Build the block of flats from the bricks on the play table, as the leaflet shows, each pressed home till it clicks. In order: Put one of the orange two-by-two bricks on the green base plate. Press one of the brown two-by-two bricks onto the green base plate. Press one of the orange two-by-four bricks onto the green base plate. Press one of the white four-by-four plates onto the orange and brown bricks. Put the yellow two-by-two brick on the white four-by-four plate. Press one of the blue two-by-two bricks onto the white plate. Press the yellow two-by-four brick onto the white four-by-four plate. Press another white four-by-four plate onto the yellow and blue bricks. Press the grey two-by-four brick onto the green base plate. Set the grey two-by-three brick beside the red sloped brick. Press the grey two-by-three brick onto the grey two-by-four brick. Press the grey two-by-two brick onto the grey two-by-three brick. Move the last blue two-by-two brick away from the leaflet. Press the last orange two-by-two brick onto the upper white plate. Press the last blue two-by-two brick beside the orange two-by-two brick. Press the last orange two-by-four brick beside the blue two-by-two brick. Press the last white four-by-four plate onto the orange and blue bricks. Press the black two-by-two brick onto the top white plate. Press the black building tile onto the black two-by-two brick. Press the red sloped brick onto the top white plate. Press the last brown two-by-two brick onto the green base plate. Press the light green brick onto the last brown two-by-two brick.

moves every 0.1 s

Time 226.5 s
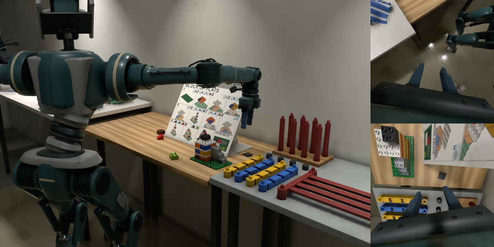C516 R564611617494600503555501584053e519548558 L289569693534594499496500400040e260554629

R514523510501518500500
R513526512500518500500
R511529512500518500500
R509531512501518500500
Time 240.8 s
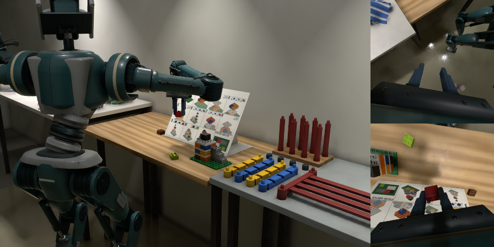C516 R493608658500600501410500543030e524565590 L289569693534594499496500400040e260554629

R515493478499481500500
R515494478500481500500
R515494478500482500500
R515495477500482500500
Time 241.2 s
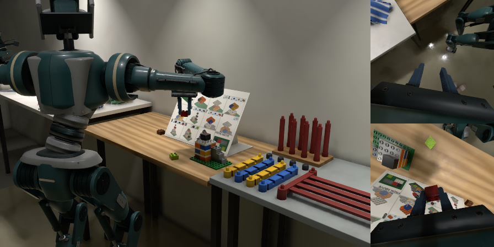C516 R500605648500600500401500516030e524558577 L289569693534594499496500400040e260554629

R516496476500481500500
R516497475499481500500
R517498475499481500500
R519500475500481501500
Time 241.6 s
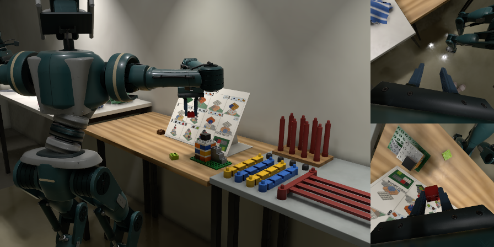C516 R507604638500600500401500488030e522550564 L289569693534594499496500400040e260554629

R520502474500481501500e488483468
R523504473500482500500
R525506472500481500500
R526511471500481500500
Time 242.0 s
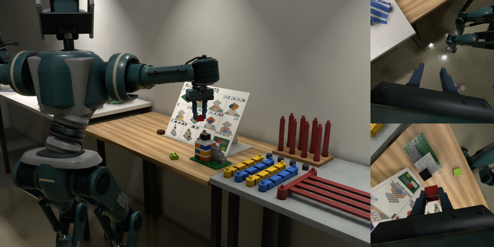C516 R516605626500600500408500462030e516543551 L289569693534594499496500400040e260554629

R526516472500481500500
R523522476500483499500
R518526482500485499500
R511524490500489500500
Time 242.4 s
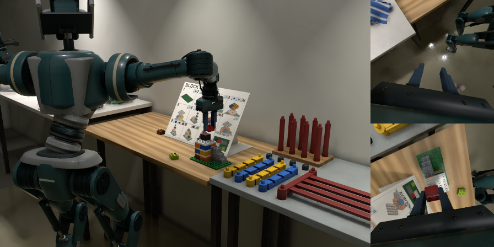C516 R526614616500600500420500440030e511538545 L289569693534594499496500400040e260554629

R505519496500493500500
R501513499
R499508499500499500500
R500504500
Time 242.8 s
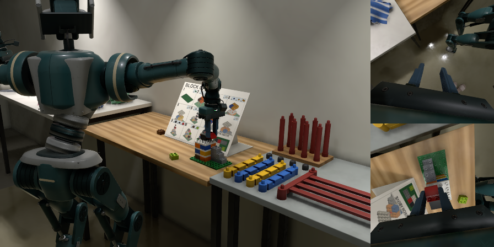C516 R527621614500600500424500435030e512538546 L289569693534594499496500400040e260554629

R500503500
hold
hold
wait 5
R500501501
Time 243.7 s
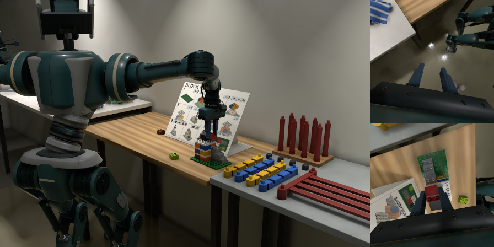C516 R527621614500600500424500435030e512538546 L289569693534594499496500400040e260554629

R499502502
R499503501
R499504500
R500503501
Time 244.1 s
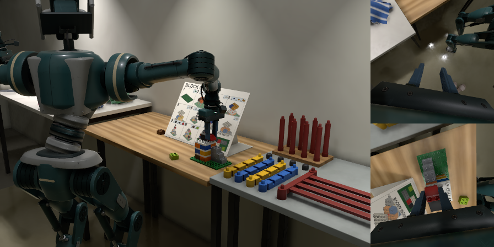C516 R527623615500600500424500435030e512539547 L289569693534594499496500400040e260554629

hold
R500501500
R499501499
hold
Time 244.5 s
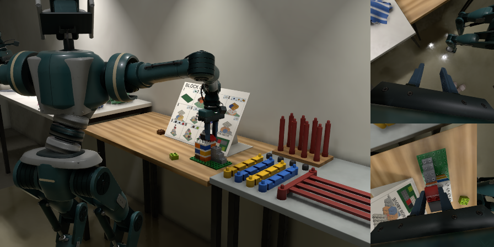C516 R527623615500600500424500435030e513539547 L289569693534594499496500400040e260554629

R501502499
R501506500
R500510500
R500512500500499500500
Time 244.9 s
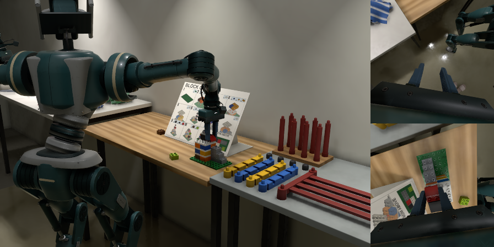C516 R527623615500600500424500435030e513539548 L288569693534594499496500400040e260554629

R500513500
R500508500
R500504500
R500503500
